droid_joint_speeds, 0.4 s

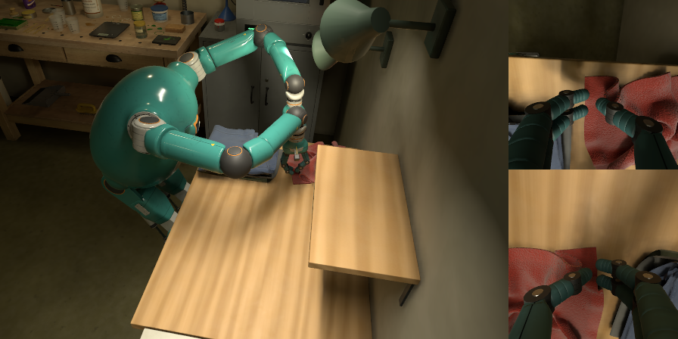R joints 115 50 -73 89 90 -90 -127, 567 -81 857, 7 1 -100, -98 -21 -7, 4, tips 0 -10 142, 12 11 144, -12 11 144. L joints 134 60 -102 99 -75 71 63, 543 127 860, 7 -2 -100, 100 1 7, 8, tips 0 12 144, 12 -13 146, -12 -14 145. Torso joints 356. Base. Camera 569 -1143 1783, -11 74 -66, 99 17 3

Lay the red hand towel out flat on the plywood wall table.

[-0.09, -0.02, -0.03, 0.01, -0.08, 0.08, 0.01, 0.89, 0.000, -0.014, 0.007, 0.000, 0.009, 0.005, 0.000, 0.009, 0.005, -0.11, -0.04, -0.03, -0.02, -0.07, -0.08, 0.02, 0.89, 0.000, 0.011, 0.006, 0.000, -0.009, 0.003, 0.000, -0.008, 0.004, 0.000, 0.000, 0.000, 0.000]
